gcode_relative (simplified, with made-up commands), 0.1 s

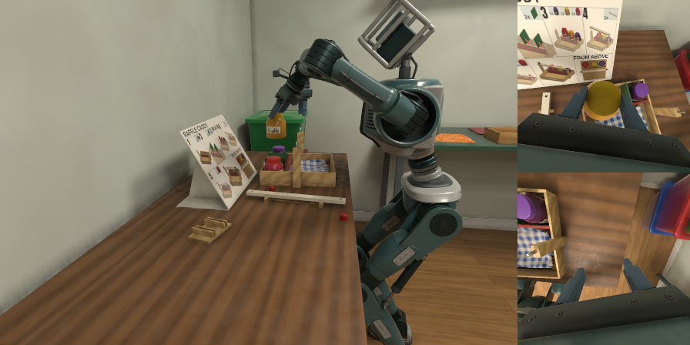R 427 -423 1031, 1 1 -100, 35 -94 0, 68. L 486 -11 1077, 56 -19 -80, -32 -95 0, 57. Base. Camera 245 1287 1248, 23 -93 -30, -97 -23 -3

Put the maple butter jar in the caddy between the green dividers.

T2 G91 G1 X2.4 Y-17.3 Z-16.3 A0.3 B-0.3 C-1.5 S47.0
